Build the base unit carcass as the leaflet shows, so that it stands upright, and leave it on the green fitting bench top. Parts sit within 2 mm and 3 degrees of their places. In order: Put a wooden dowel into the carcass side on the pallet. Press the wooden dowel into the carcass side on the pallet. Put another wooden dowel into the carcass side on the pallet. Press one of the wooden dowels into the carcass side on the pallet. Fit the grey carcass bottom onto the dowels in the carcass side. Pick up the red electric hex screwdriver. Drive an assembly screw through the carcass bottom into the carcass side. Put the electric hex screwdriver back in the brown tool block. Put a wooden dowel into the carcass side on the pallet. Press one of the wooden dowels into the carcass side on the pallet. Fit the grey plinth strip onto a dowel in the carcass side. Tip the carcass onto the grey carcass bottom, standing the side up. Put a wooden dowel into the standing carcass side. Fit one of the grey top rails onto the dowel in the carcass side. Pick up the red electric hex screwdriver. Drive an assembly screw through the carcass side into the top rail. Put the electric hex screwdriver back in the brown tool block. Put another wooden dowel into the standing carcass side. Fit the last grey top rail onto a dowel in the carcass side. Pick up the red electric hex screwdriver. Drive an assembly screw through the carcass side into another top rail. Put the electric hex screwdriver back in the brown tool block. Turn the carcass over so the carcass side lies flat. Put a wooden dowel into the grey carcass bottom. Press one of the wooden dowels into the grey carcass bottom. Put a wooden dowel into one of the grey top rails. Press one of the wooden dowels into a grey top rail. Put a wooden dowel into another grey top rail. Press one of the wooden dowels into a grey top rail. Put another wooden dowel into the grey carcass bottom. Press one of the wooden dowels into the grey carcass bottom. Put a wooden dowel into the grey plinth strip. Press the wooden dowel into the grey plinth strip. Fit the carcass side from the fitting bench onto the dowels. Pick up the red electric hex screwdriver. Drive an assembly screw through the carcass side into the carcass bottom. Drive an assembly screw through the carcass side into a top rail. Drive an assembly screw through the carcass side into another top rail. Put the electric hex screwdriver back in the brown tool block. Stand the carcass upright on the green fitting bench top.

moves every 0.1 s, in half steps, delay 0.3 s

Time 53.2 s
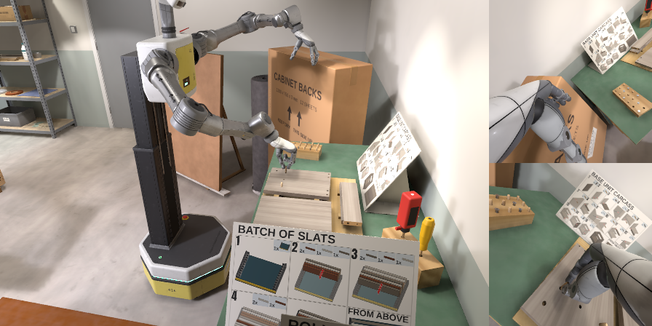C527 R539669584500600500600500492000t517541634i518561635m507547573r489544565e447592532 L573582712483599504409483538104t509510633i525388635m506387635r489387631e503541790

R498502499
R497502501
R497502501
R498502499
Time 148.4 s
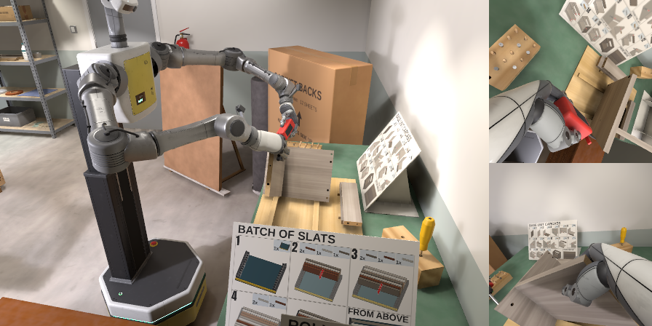C527 R523619524516578561597500474009t517538634i524564635m505564635r489564631e407588464 L540633609457530415445416498035t514476634i525424635m508424635r489436630e480572708

R523492590463500512500t498547471r499493497 L493430529516522474500t501450478r500500501
R523500590463500512500t498547472 L494428528515520473500t501450478r500502499
R522508588463500512500t498547471 L494430528516520476500t501450478r500501500
R521516585463500512500t498547472 L494430528516520476500t501450478r500496501
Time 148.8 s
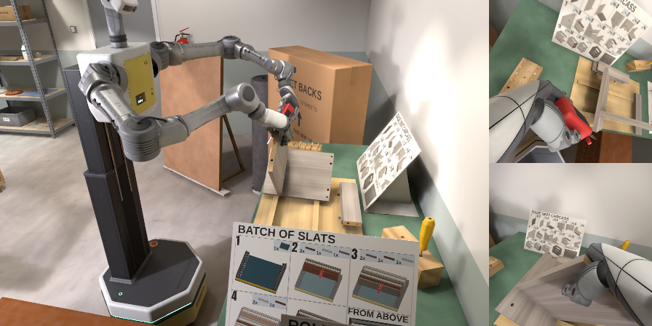C527 R528616543510593537596500474009t517538634i524564635m505564635r489564631e428584476 L539619617453550427429430497035t514476634i525424635m508424635r489435630e478559713

R519524583463500512500t498547472 L492428525516520474500t501450478r500498501
R516528579466500510500t498547472 L491428524516520474500t501450478r500498500
R513528565470500510500t498547472 L490430526516520474500t501450478r501500500e489458506
R511524549476500508500t498547471 L489430524516520474500t501450478
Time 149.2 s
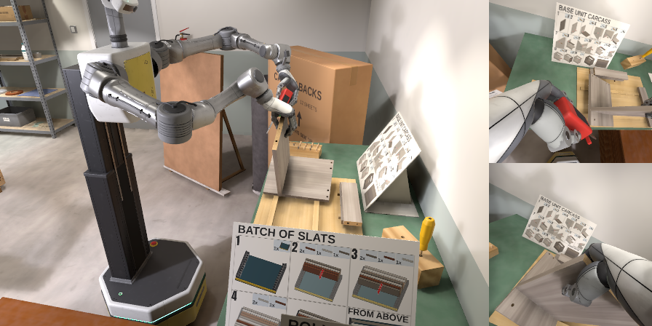C527 R534618561502600509597500474009t517539634i524564635m505564635r488564630e448580496 L538605624455568442416445501035t514476634i525424635m508424635r489435630e474550717

R506516539481500505500t498547471r501494498 L487428523516520474500t501450478r500501500
R505512536483500504500t498547472 L486428525516520474500t501450478r500499500
R505512536486500503500t498547472 L487428527516520474500t501450478
R504512534486500503500t498547472 L489430528516520474500t501450478
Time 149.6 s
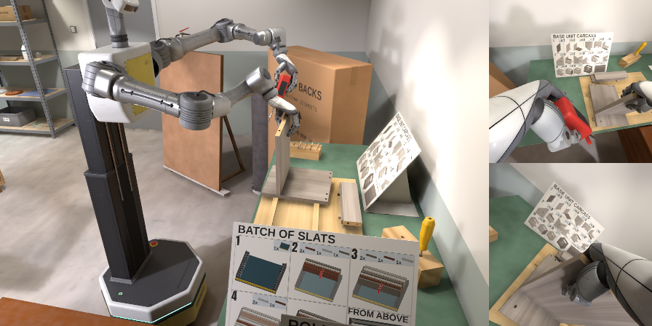C527 R537625572496599489596501474009t517538634i524564635m505564635r488564630e457579513 L537591631462583458408462508035t514476634i525424635m508424635r489435630e470541721

R499508525489494502500t498547472 L487432527516520474500t501450478r500501500
R491502512493488502500t498547472 L488432525516520474500t501450478
R479500494497476501500t498547471e494494476 L486430525518520475500t501450478e482474508
R467500479500468500500t498547472i496472486e482494446 L487432523518520475500t501450478r500498501e479474509
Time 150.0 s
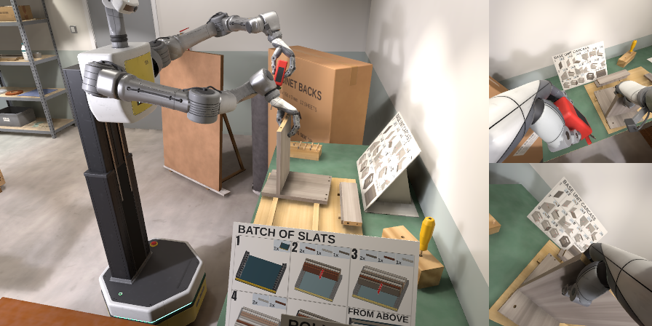C527 R538628579494597478597501475009t517539634i524564635m505564635r489563630e461578524 L536577638475593474404480519035t514476634i525424635m508424635r489435630e465534724

R465498469500464500500t498547472 L487436523516518476500t501450478r500497501
R467498468499462502500t498547472i496472486 L490442520515518478500t501449478
R472498468501460503500t498547472i495474488 L492456516511514483500t501450478
R474498466502462501500t498547472 L494472510506508490500t501450478
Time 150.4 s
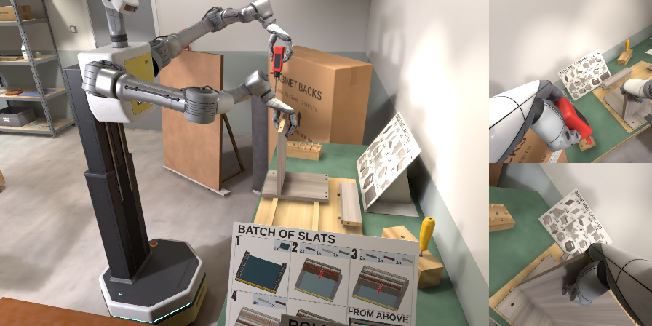C527 R533628576499597475600500496009t517539633i526564635m505564635r489563630e458577514 L535563645492599489405495531035t514476634i525424635m508425635r489435630e459529728

R475498465502462501500t498547472i496472487 L496484505t501449478r501499500
R477498461501462503500t498546472i497470485e467486442 Lt501449478
R480498458501462503500t498546472i497469484e467484447 Lt501449478
R482498459502462501500t498546472i496470485e466490450 L495496496502500501500t501449477
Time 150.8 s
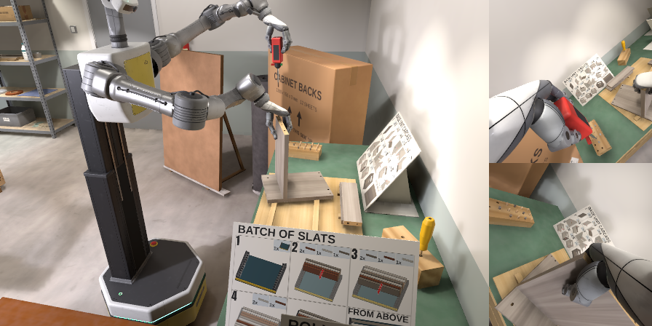C527 R528628570506597476597500525009t517539633i523566635m505564635r489562630e451577500 L534557648500600495408502538036t514476634i525425635m508425635r489435630e457527729

R485498462502460501500t498547472i496471486e468484455 Lt502449477m498518494r500500499
R487498461500460500500t498547472i495472487 L496494500t502449477
R490498460500462500500t498547472i495472486 Lt502449477r500501500
R492498458501462503500t498546472 Lt501449477m499518493r500504499
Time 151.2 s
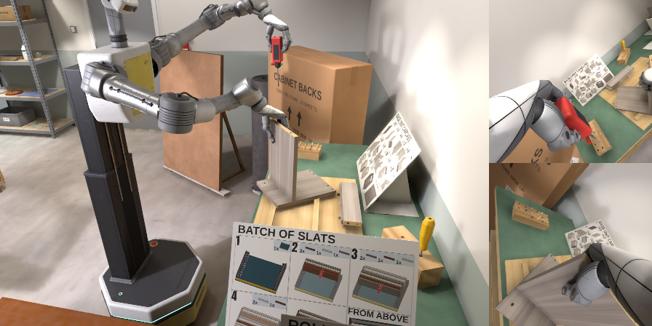C527 R525628562512597478586501552009t517539633i526565635m505564635r489563630e443573488 L534557648499600496408501538036t514476634i525425635m508425635r489435630e457527729

R494498459501462503500t498546472 Lt501449477
R497500458500462500500t498546472 Lt501449477r500498501
R499500459500460500500t498547472 Lt502449477r500496501
R501500460501462503500t498546472 Lt501449477
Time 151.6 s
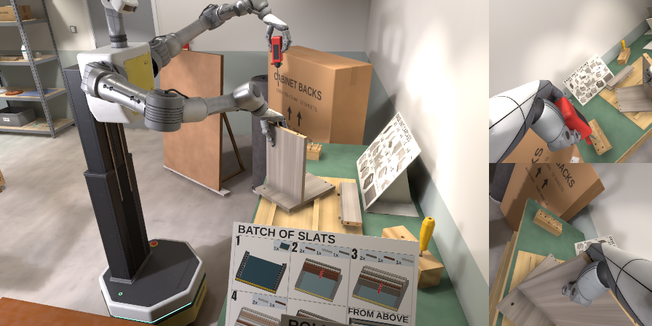C527 R524628554517597483567501574009t517539633i525565635m505564635r489563630e437568481 L534557648499600496408501538036t514476634i525425635m507425635r489437629e457527729

R503500465501466503500t498547472r500496499 Lt501449477r501499500
R505500470500472500500t498546472 Lt501449477r501502499
R504500478500480500500t498546472e507494505 Lt501449477
R502500484499484502500t498546472 Lt501449477
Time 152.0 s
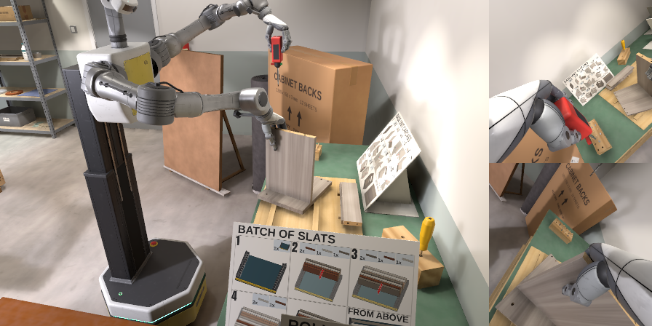C527 R525628546521597488545501589009t517539633i525565635m505564635r489562630e434562478 L534557648499600496408501538035t514476634i525425635m507425635r489435630e457527729

R501500486499486502500t498546472r500495498 L496496499t501449477r500501500
R502500488500488500500t498546472 Lt501449477
R502500488500488500500t498546472i495471485 Lt501449477
R502500488499488502500t498546472r500496499 Lt501449477r500498500
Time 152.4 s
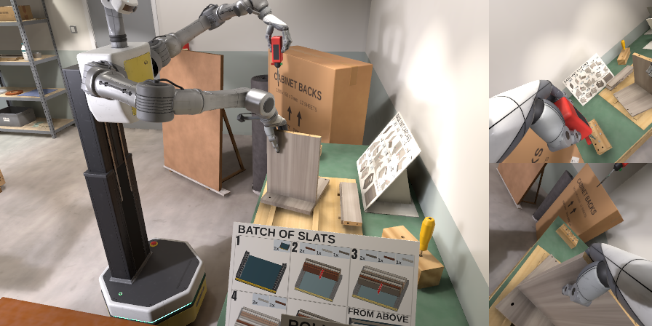C527 R527628542523597491533501594009t517539633i525565635m505564635r489562630e435562478 L534557648499600496408501538036t514476634i525425635m507425635r489436629e457527729

R502500488498488499500t498546472 Lt501449477
R502500488498488499500t498546472 Lt501449477r501499500
R502500488499488502500t498546472 Lt501449477r501503499
R502500490499486502500t498546472r500495499 Lt501449477r500504499
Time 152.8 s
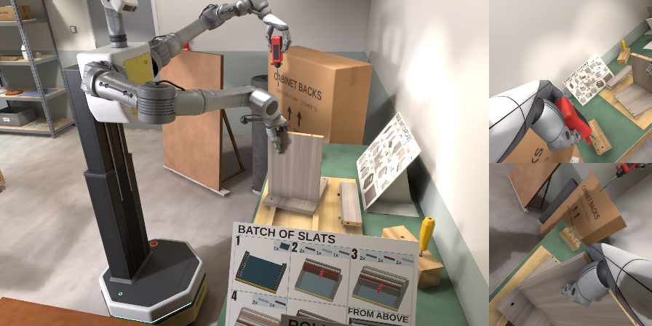C527 R528628540524597493526501597009t517539633i525565635m505564635r489562630e435563479 L534557648499600496408501538036t514476634i525425635m507425635r489435629e457527729

R502500490500488500500t498546472 Lt501449477r500502500
R502500490500490500500t498546472 Lt501449477r500500501
R500500494500492500500t498546472i495470485r500495498 Lt501449477r501497501
Rt498546472 Lt501449477r501496501
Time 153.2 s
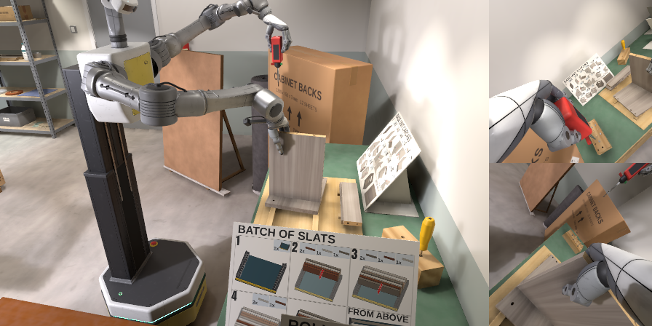C527 R529628538524597495518500598009t517539633i525566635m505564635r489562631e436565480 L534557648499600496408501538036t514476634i525425635m507425635r489436629e457527729

Rt498546472 Lt501449477
Rt498546472 Lt501449477r500499500
Rt498546472i496469484 Lt501449477
Rt498546472 Lt501449477
Rt498546472 L497498497t501449477r501500500
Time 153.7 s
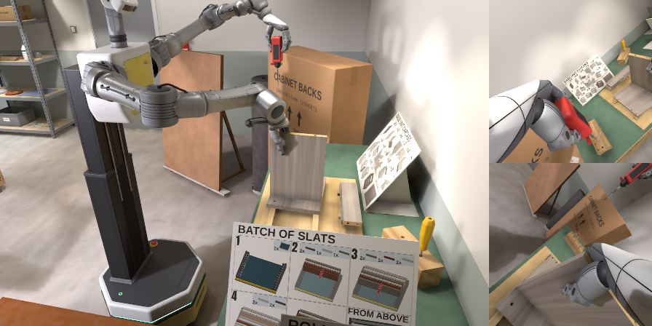C527 R529628538524597496515500599009t517539633i524566635m505564635r489562631e437565480 L534557648499600496408501538035t514476634i525425635m507425635r489435630e457527729

Rt498546472i496469484 Lt501449477
Rt498546472 Lt501449477
Rt498546472 Lt501449477
Rt498546472 Lt501449477
Rt498546472 Lt501449477
R497498501500494500500t498546472 Lt501449477
R497496503500484500500t498546472 Lt501449477
R493496506500480500500t498546472 Lt501449477
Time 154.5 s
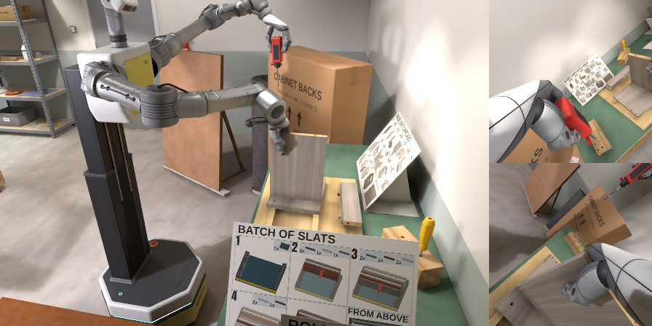C527 R529628538524597496515500599009t517539633i525566635m505563635r489562631e437565480 L534557648499600496408501538035t514476634i525425635m507425635r489435630e457527729

R493494508500482500500t498546472 Lt501449477
R493494508500486500500t498546472 Lt501449477
R494494504t498546472 Lt501449477
Rt498546472r500496499 Lt501449477
